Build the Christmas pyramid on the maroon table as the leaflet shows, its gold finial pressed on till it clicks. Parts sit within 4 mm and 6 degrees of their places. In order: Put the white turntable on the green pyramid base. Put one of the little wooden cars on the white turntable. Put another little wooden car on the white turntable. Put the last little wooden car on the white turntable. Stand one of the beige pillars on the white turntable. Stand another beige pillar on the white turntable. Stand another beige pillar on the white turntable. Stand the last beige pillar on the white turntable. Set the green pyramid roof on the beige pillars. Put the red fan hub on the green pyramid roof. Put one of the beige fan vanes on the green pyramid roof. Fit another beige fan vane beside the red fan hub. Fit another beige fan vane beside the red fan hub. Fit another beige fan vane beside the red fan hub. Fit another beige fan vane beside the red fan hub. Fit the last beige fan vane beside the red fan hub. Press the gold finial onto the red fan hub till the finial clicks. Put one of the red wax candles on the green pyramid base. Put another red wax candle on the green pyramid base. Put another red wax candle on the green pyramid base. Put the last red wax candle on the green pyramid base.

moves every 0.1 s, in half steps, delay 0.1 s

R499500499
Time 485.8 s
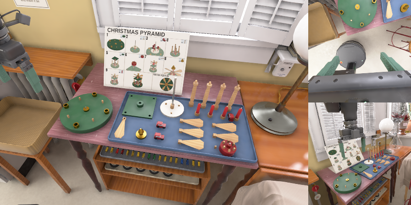C545 R407586350500600500593500464110e342486298

B501498499
B505492497
R500498500 B510484495
B515476493
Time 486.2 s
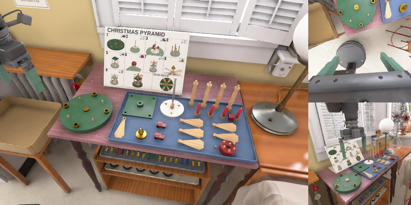C545 R409586350500600500593500463110e343487298

B519468490
B523461487
B527455485
B530451484
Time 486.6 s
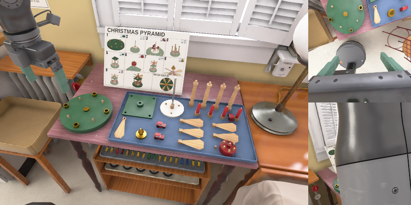C545 R429586350500600500592500460110e359486300

B532447483
B533443482
B535441481
B536440481
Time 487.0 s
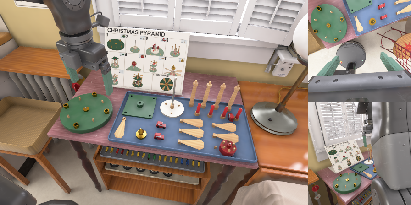C545 R456586349500600500590500456110e387486302

B536440481
B534441481
B533444481
B531448483
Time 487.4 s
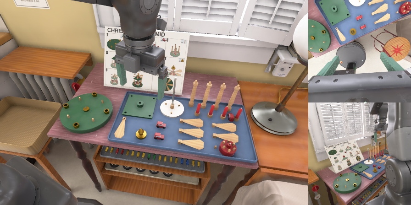C545 R495586345500600500587500451110e419486303

B529452485
B525457486
B522464488
B518471490
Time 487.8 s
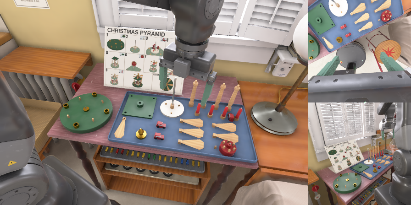C545 R519586341500600500585500447110e445487302

B513478493
B508486496
hold
hold
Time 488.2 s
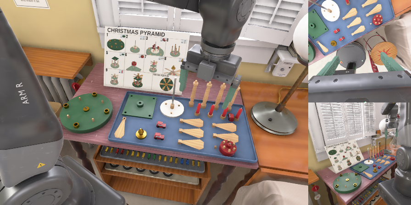C545 R532586339500600500584500445110e457486301

hold
hold
hold
hold
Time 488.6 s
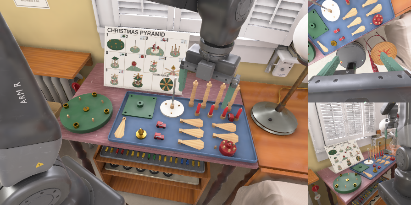C545 R532586339500600500584500445110e457486302

hold
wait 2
Re497506497
Re496512496
Re493516496
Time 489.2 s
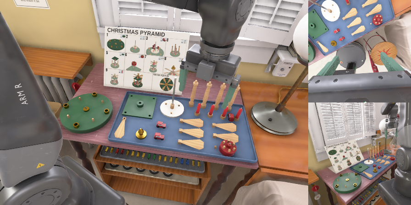C545 R532586339500600500584500445110e457487302

R499496499e492520494
Re490524493
Re490528493
Re490532493
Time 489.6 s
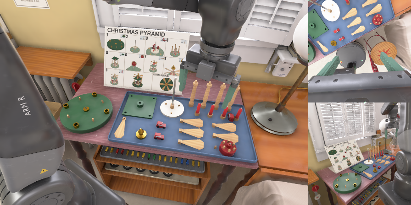C545 R532586339500600500584500445110e456491300

Re490536493
R499498501e490538493
Re490540493
Re490540493
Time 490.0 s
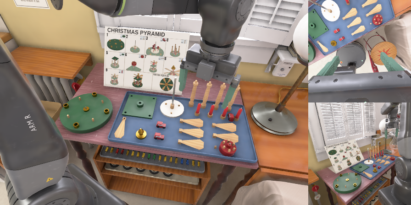C545 R532585339500600500584500445110e453499299

Re492540494
Re492540494
Re493540496
Re496540496
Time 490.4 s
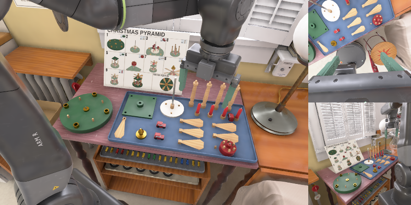C545 R532585339500600500584500445110e451507297

Re496540496
R499500499e496540496
Re497540497
Re499536499
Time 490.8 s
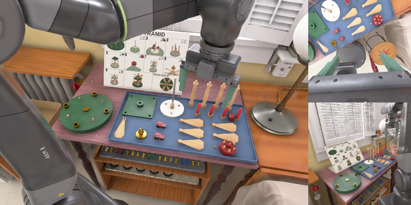C545 R532585339500600500584500445110e450516296

Re499530499
Re500524500
Re500520500
R497502500
